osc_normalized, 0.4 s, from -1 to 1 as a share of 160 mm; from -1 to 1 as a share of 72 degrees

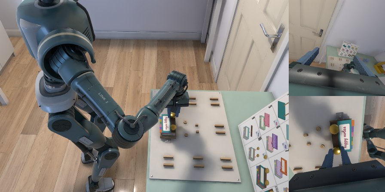R 419 -302 63, 0 1 -100, -97 23 0, 23. L 436 99 562, 72 -60 -36, -54 -80 27, 110. Base. Camera 105 -922 915, 19 66 -73, 95 -30 -1

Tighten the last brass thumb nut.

[0.001, -0.002, -0.006, 0.003, 0.010, -0.622, 0.68, 0.000, 0.000, 0.000, 0.000, 0.000, 0.000, -1.00, 0.000, 0.000, 0.000]
